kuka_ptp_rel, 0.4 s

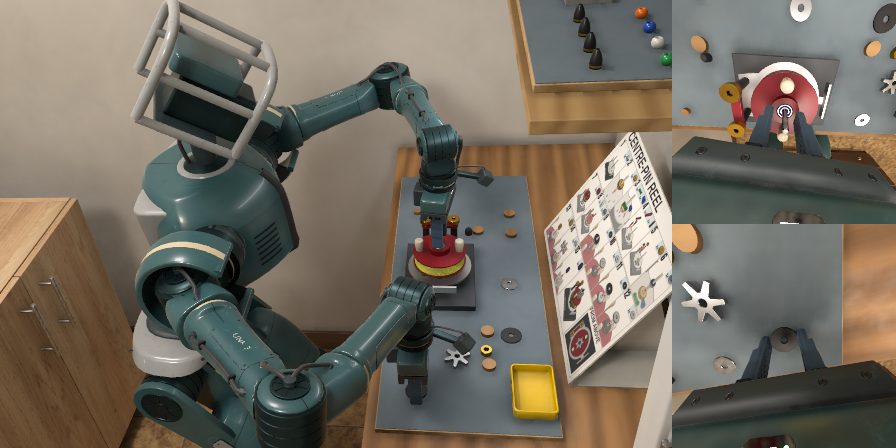R joints 100 52 -108 121 -91 78 -112, 385 -196 24, 1 0 -100, -1 -100 0, 37. L joints 98 32 -88 106 98 -94 64, 421 96 121, -1 -1 -100, -18 -98 1, 30. Torso joints 291. Base. Camera 452 -965 976, -17 78 -60, 99 13 -11

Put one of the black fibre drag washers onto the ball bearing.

R: PTP_REL {A1 0.15, A2 -0.07, A3 0.11, A4 0.00, A5 0.20, A6 0.18, A7 0.04}
R: GRIP(27.9)
L: PTP_REL {A1 5.21, A2 2.05, A3 1.95, A4 -3.30, A5 5.00, A6 -4.43, A7 -3.56}
